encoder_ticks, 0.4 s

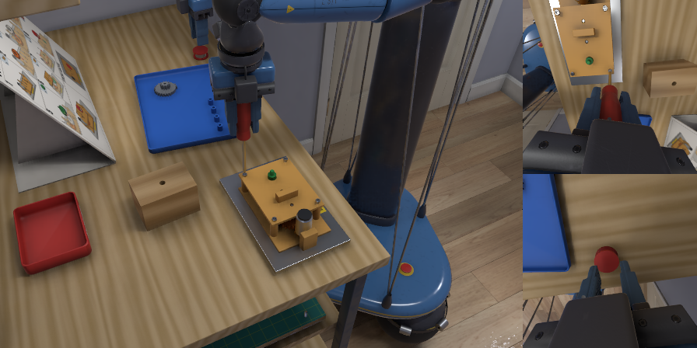R joints 101 -8 102 0 -94 -57, 20 -517 55, 0 0 -100, -69 -72 0, 30. L joints -51 39 59 0 -98 82, 446 -231 181, 0 0 -100, 52 -85 0, 27. Torso joints 841. Base. Camera 1045 14 723, -66 -23 -72, -34 94 0
3200,1958,3212,2048,975,1394,30,1472,2491,2721,2048,933,2980,27,841,0,0,2048

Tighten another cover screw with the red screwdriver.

3199,1958,3211,2048,976,1395,30,1472,2495,2700,2048,948,3264,0,841,0,0,2048
